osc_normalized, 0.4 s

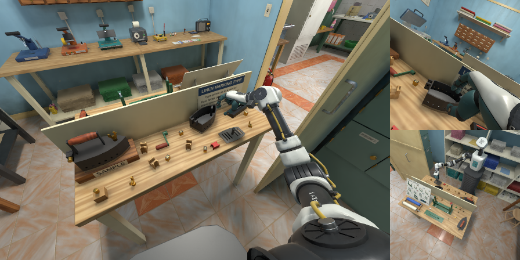R 588 -368 171, 28 34 -90, 85 35 40, 33, tips 15 23 124, 23 71 125, 6 71 124, -10 40 65, -21 39 59. Base. Head -20 43. Camera 85 -34 618, 66 -25 -71, -34 -94 1

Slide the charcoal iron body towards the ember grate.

[0.155, 0.161, -0.351, -0.195, -0.139, 0.056, 0.20, 0.000, -0.030, 0.009, 0.002, 0.010, 0.002, 0.001, 0.011, 0.005, 0.000, 0.000, 0.008, -0.001, 0.000, 0.007, 0.000, 0.000, 0.000, 0.000, 0.000]
